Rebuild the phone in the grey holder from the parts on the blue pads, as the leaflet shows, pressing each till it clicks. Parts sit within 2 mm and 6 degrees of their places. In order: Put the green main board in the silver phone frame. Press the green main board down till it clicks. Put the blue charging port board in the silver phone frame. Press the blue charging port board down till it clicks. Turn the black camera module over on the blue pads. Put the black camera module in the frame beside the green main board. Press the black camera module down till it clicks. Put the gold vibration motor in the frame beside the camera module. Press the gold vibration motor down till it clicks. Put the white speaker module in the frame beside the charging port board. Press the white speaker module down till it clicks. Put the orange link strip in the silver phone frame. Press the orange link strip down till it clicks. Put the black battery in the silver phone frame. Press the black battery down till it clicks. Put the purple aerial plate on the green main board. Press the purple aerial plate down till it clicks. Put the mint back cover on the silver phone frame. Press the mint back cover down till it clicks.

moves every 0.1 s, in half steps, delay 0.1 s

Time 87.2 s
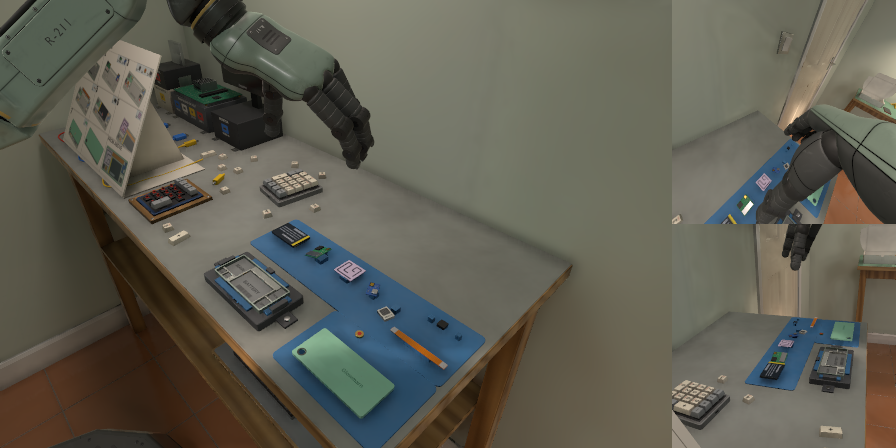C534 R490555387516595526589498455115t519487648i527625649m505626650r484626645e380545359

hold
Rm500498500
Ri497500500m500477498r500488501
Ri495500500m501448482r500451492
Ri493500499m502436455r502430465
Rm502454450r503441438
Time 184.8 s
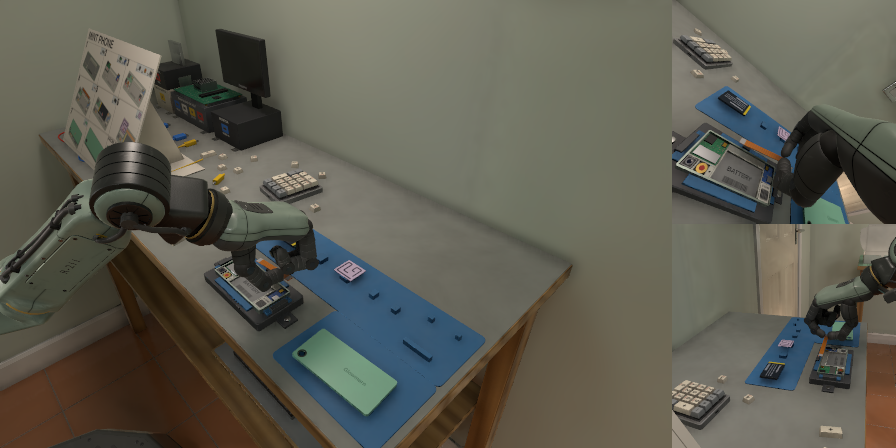C534 R478604371516599503580485558000t522544629i525566631m508552583r487550573e375600354

R489518509499498516500
R492514506499498510500
R497508503500500506500
R500504500
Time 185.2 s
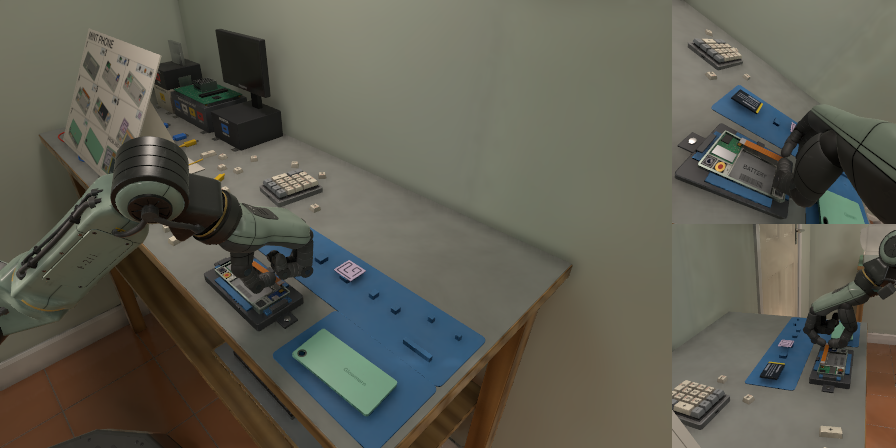C534 R475608373504600503581495559000t522544629i525566631m508552583r487550573e380600354

R500502500
hold
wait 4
R498504499
R498508499
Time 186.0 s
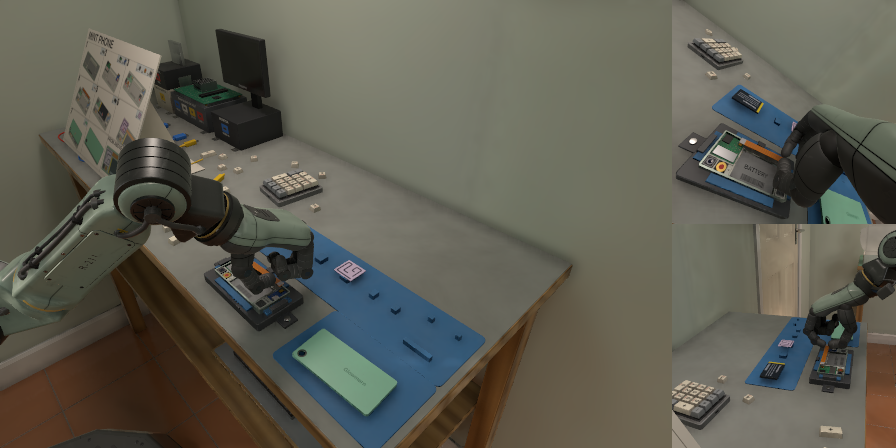C534 R475608373504600503581495559000t522544629i525566631m508552583r487550573e379600354

R498508499
R498506499
R500504500
R501504502
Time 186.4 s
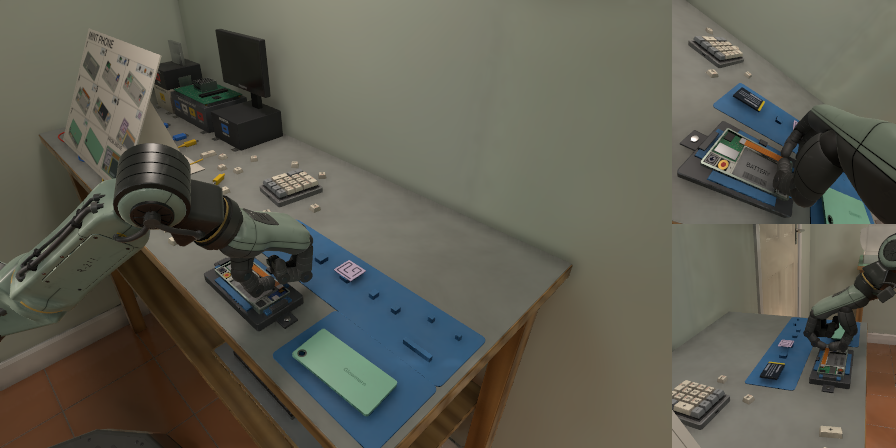C534 R475610373504600503581495559000t522544629i525566631m508552583r487550573e378600354

R501504502
R502506501i500498499
Rt500501500i500499500
Rt500499500i500501500
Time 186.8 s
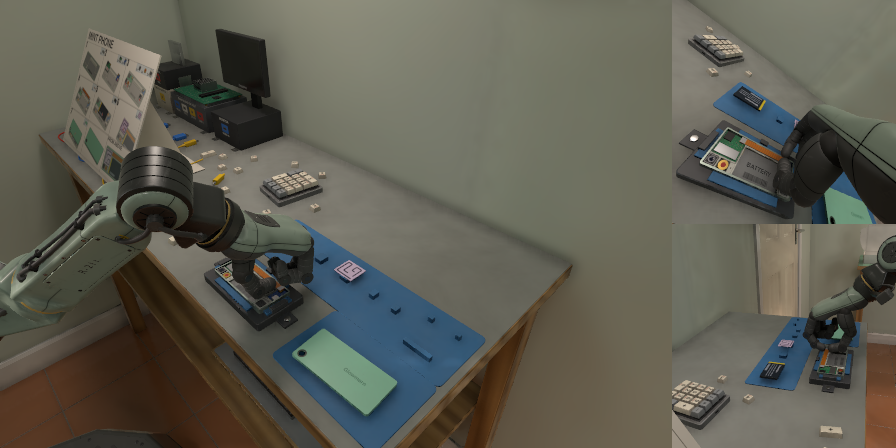C534 R475611373504600503581495559000t522544629i525566631m508552583r487550573e378600355

hold
Rt500498500i500502500
hold
Rt500496500i499504500
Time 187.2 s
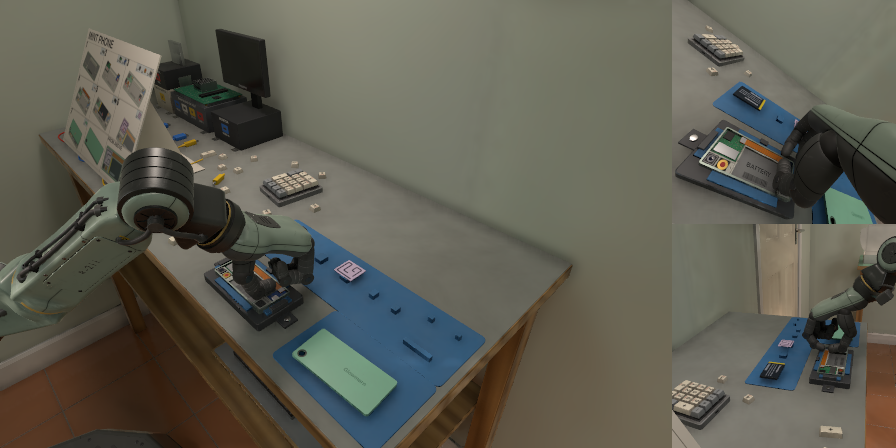C534 R475611373503600503581495559000t522542629i525568631m508552583r487550573e378600355

Rt500498500i499504500m500500501r500500501
Rt500499500m500500503r500499503
Rm500499504r500499505
Rm500500503
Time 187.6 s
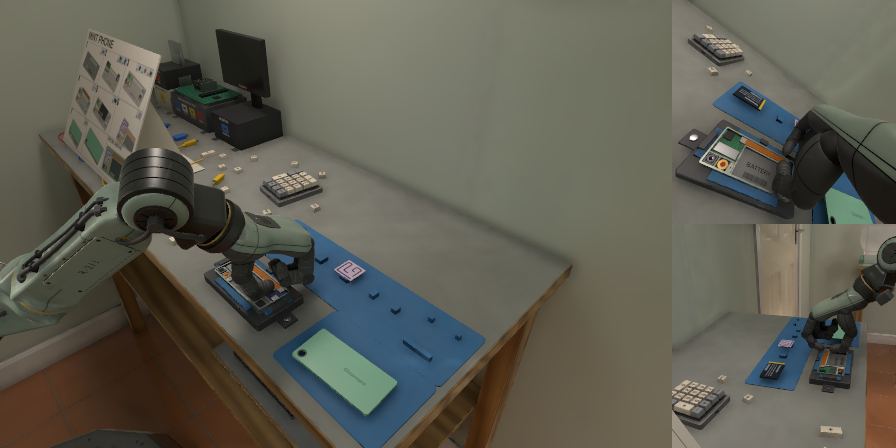C534 R475611373503600503581495559003t522540629i524572631m508552586r487549576e378600355

R500494500m500500503r500500503
R499490504499500502500r500500502
R495490515499500510500m500501502
R492492529497500518500
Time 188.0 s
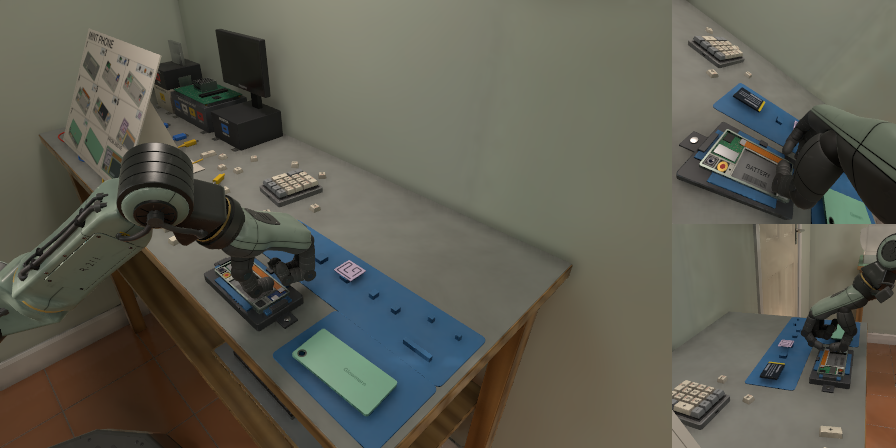C534 R475609374502600503581497559003t522540629i524572631m508552588r487548579e379600355

R491494531497500518500
R491496524498498514500m500500501
R494498515500498508500
R498500508499500504500
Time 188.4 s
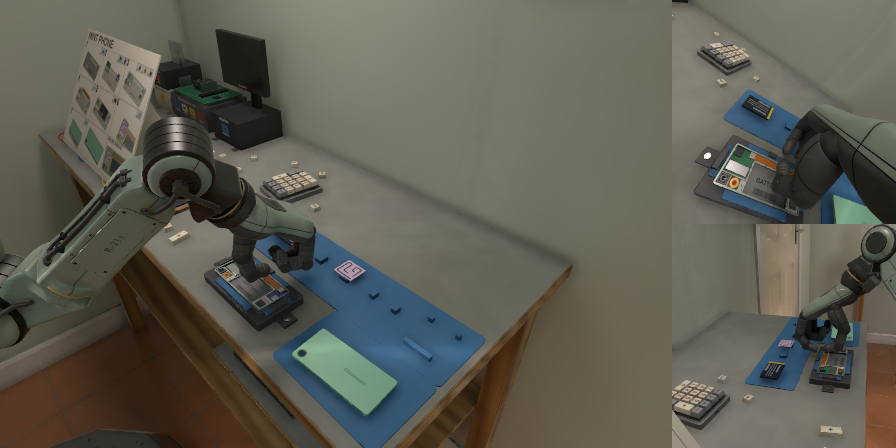C534 R472608379490599501580508559003t522540629i524572631m508552589r487548579e386599356

R501500504499500502500
hold
hold
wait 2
R498506499
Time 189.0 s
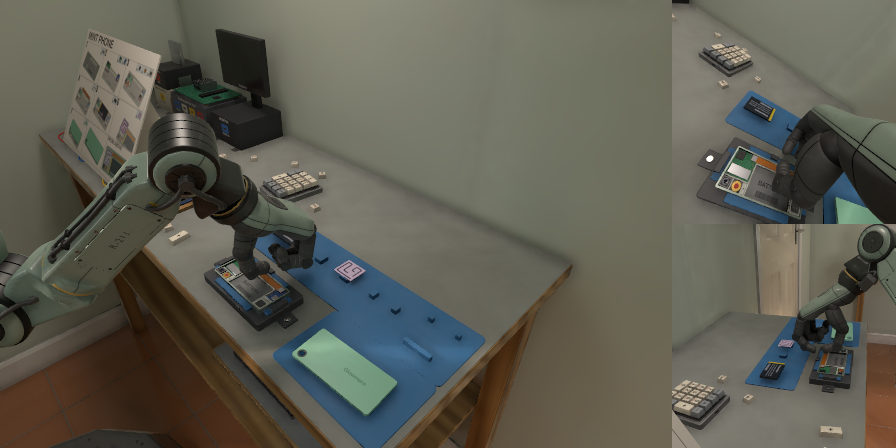C534 R472608380489599500580508559003t522540629i524572631m508552590r487548579e387599356

R498514499
R500514500
R500512500
R500516500
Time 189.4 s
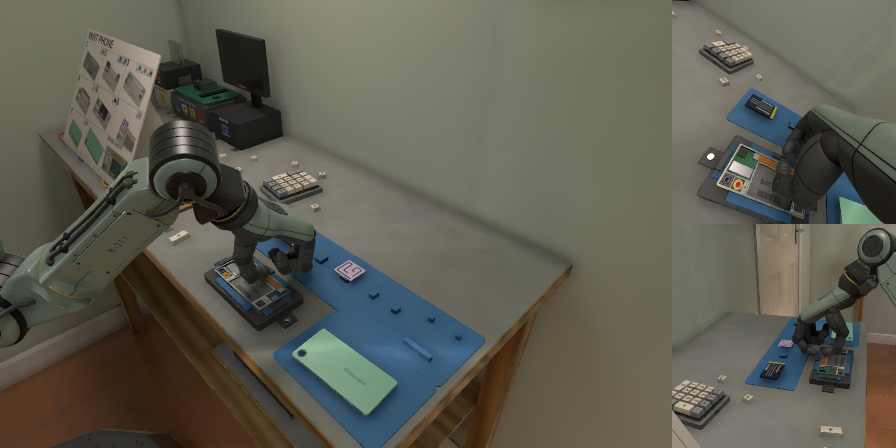C534 R472611380489599500580509559003t522540629i524572631m508552590r487548579e385599356

R500520500i500500499
R500528500
R499536502
R501542502t500500503
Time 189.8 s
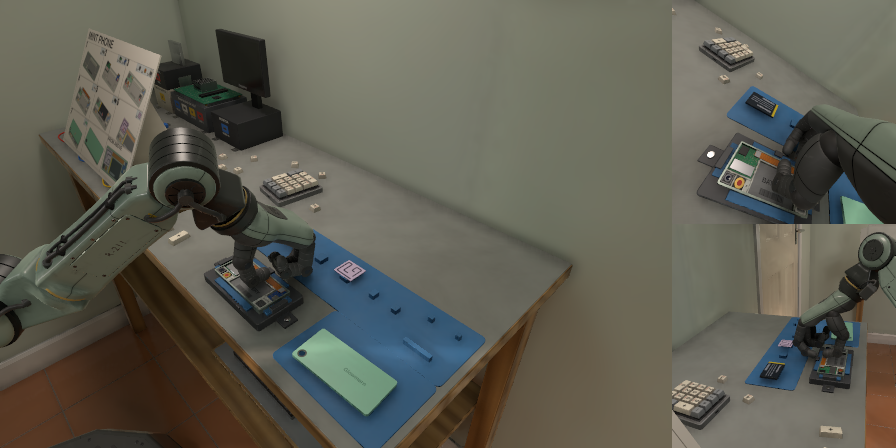C534 R472612380490599500580508559002t522541625i524572630m508552590r487548579e384599356

R501544502t501500506
R502544501t501500508i500500501
hold
Rt501499509
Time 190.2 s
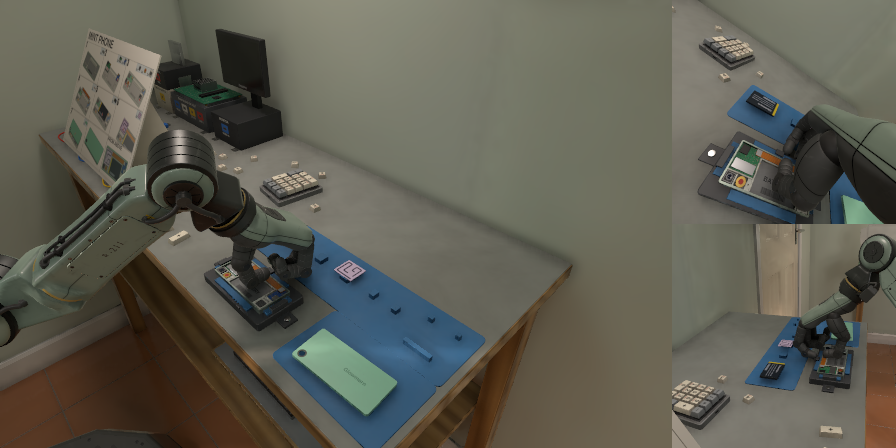C534 R472613380490600500580508559002t522541623i524572630m508552590r487548579e384599356

Rt501499510
R503540503t501499510
R503514503t501498511
R501488502
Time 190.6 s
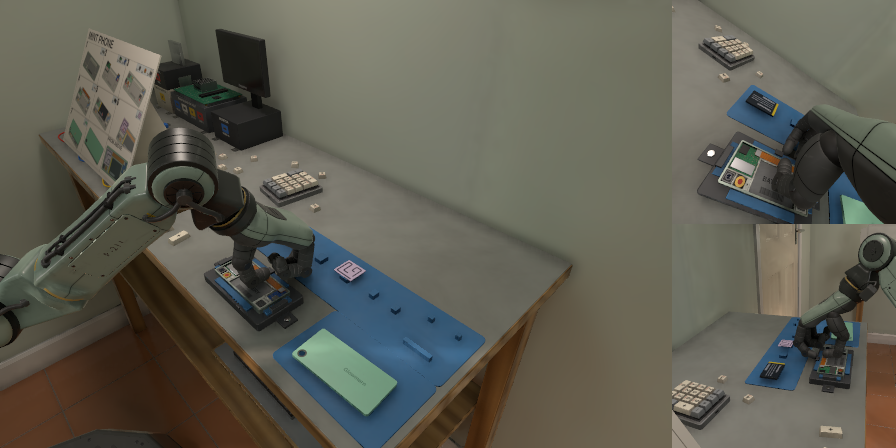C534 R472612380490599499580509559001t523542628i524572631m508552590r487548579e385599356

R501488502t500497507
R498494501
Rt500498501
Rt500499499
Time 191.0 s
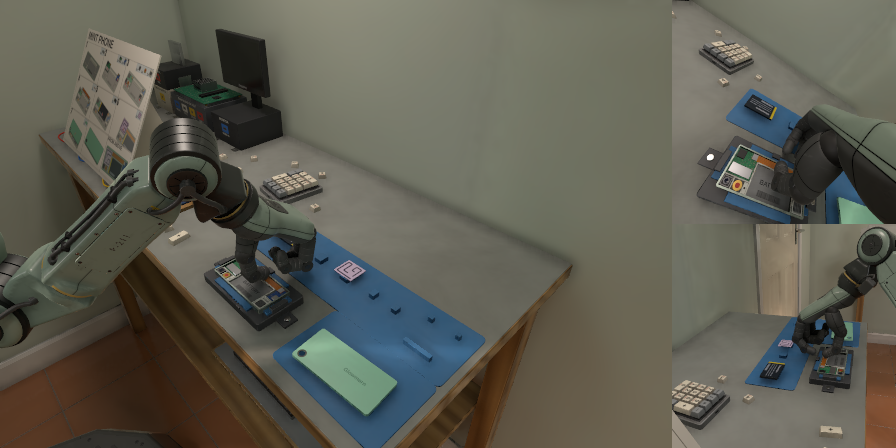C534 R472610380489599500580509559004t523540635i524572631m508552590r487548579e386599356

Rt500500496
Rt500501495
hold
R500500500t500501498
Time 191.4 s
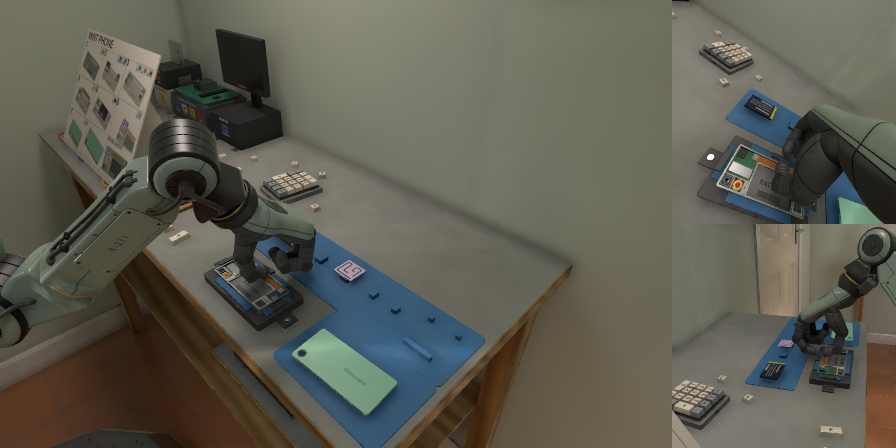C534 R472610380489599500580508559003t523540630i524572631m508552590r487548579e386599356

hold
R502502501e494492500
Re490484499
Re485480500
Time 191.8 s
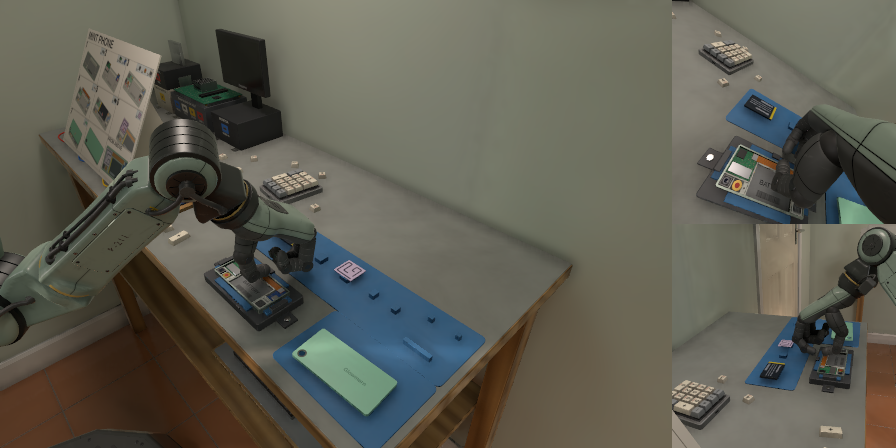C534 R472610380489599500580509559002t523541629i524572631m508552590r487548579e385597356

R498502499e484478499
Re482474499
R500502500e482470499
Re481466501
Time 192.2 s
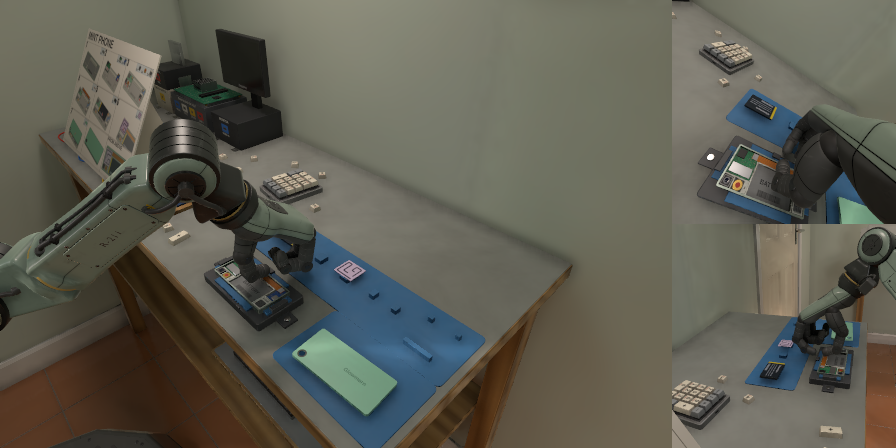C534 R472610380489599501580509559002t523541629i524572631m508552590r487548579e382593356

Re479464500
Re479462500
Re482460499
Re482460499
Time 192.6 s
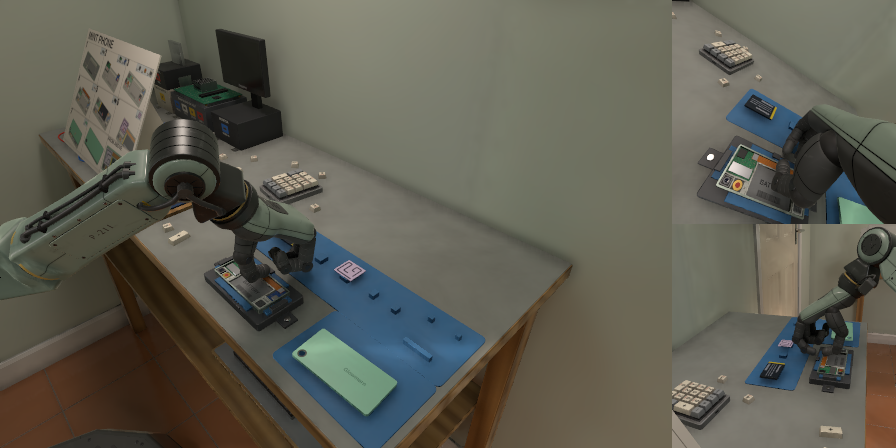C534 R472610380489599500580509559002t523541629i524572631m508552590r487548579e377583355

Re484460499
Re485460500
Re485460500
Re487460500
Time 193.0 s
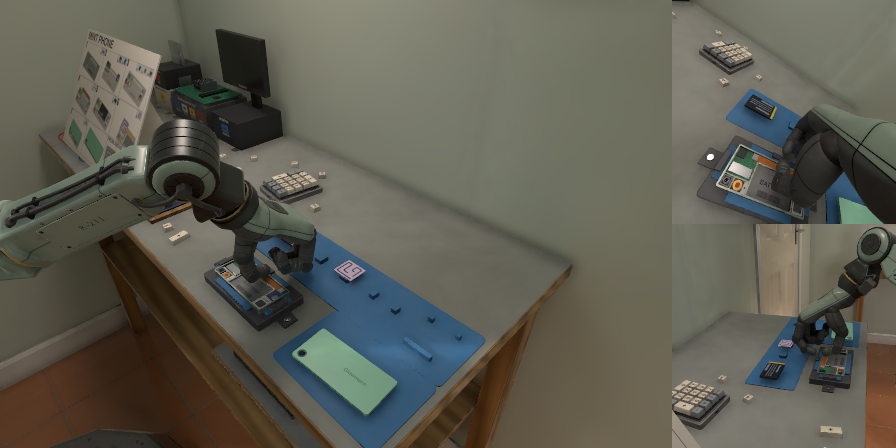C534 R472610380489599501580509559002t523541629i524572631m508552590r487548579e374574355

Re487460500
Re490460499
Re492460500
Re492460500
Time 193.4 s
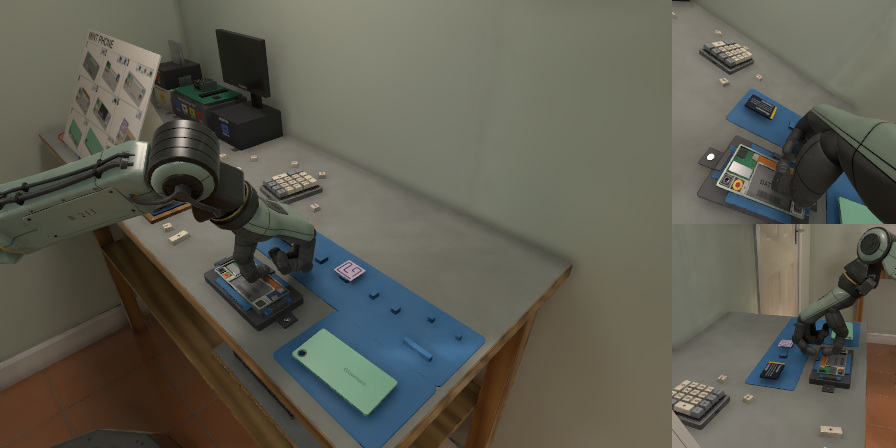C534 R472610380489599501580509559002t523541629i524572631m508552590r487548579e372565355

Re494462500
Re494468500
R500498500e496476501
Re498480499
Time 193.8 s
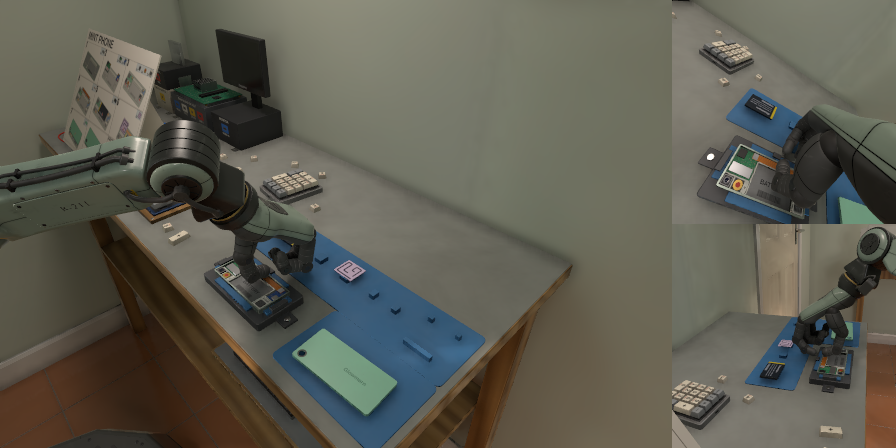C534 R472610380489599501580509559002t523541629i524572631m508552590r487548579e371558355

hold
Re498490499
hold
hold
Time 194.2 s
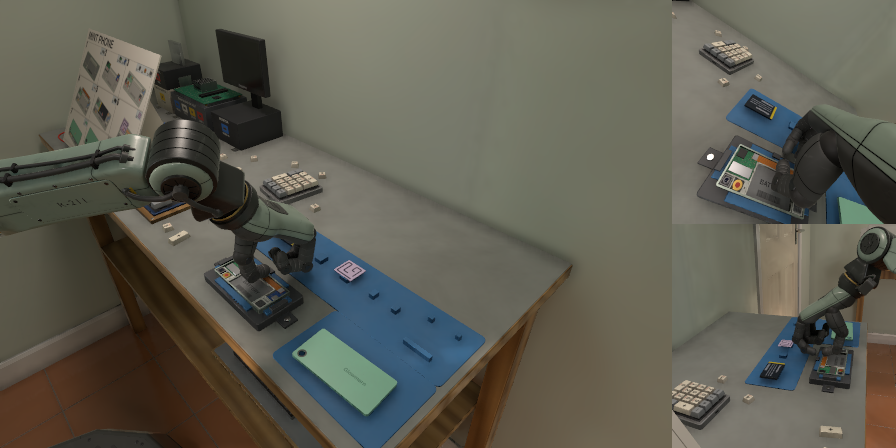C534 R472610380489599501580508559002t523541629i524572631m508552590r487548579e371556355

hold
hold
R498484506502500492500t500497500i500502500
R496472513506498481500t499494500i499506500
R494474521506498473500t500491500i499509499
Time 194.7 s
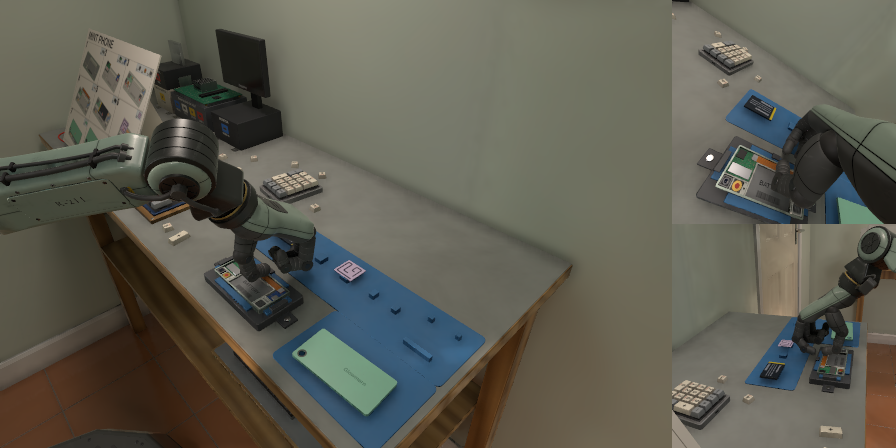C534 R472608381493600502580504560004t523539629i524573631m508552590r487548579e367556355

R493482529507498471500t500489500i499511499
R496484549506496473500t500491501
R499484566505494476500t500495499i499505500
R503490574505494483500t500498499
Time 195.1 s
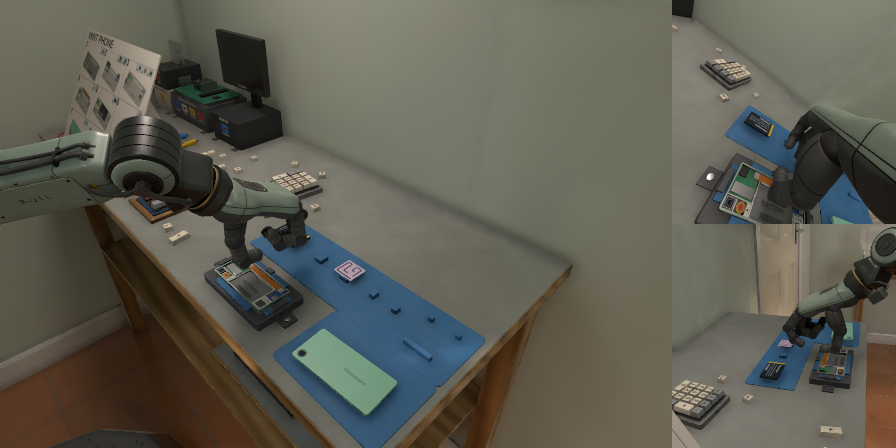C534 R472604390514599506578485561022t522528629i523585630m508552590r487548579e358555354

R504498572505494491500
R501504552506496493500
R501506532507496492500
R499508516
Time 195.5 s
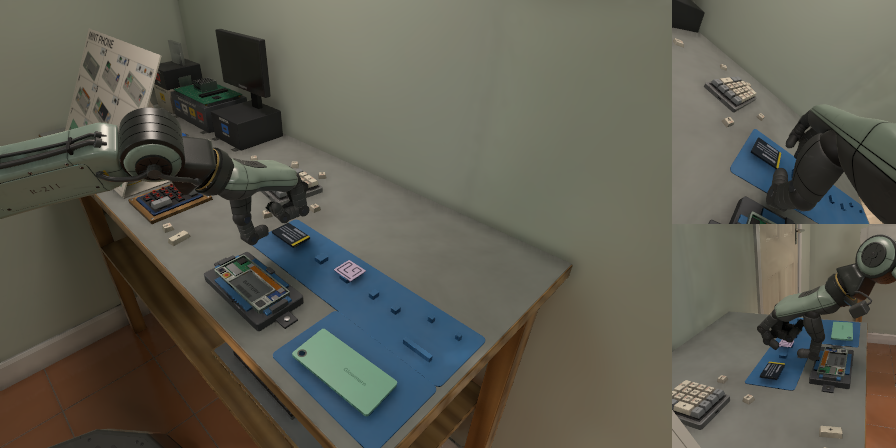C534 R473603402521597509574478564023t522527628i522586630m508552590r487548579e358556353

R500504508503498497500
R501502504
hold
hold
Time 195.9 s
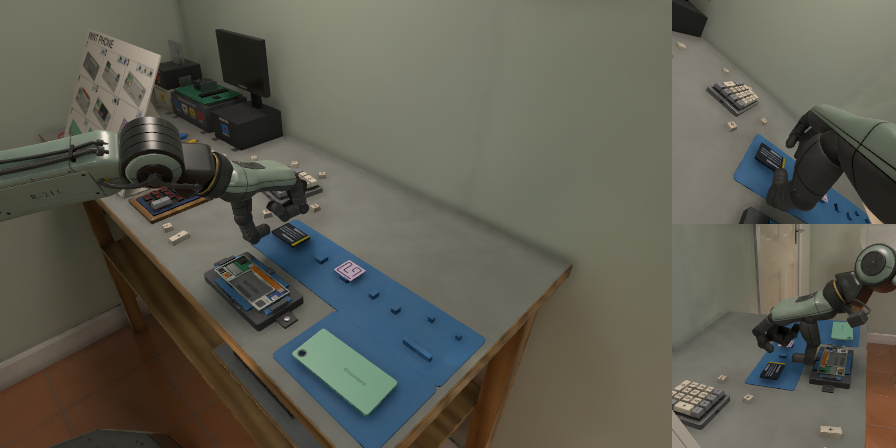C534 R473604405523597512572475564023t522527628i522586630m508552590r487548579e358555352

hold
hold
R508508509497500510500
R514516515496500520500
R516520515495500524500
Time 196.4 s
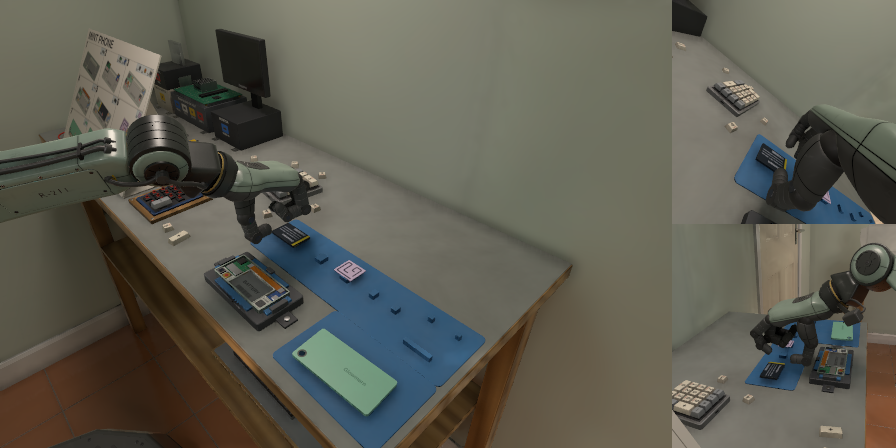C534 R474606407517598510574481564023t522527628i522586630m508552590r487548579e363556354

R515520513495498524500
R512518510495498524500
R508516507495500524500
R503516503495500515500
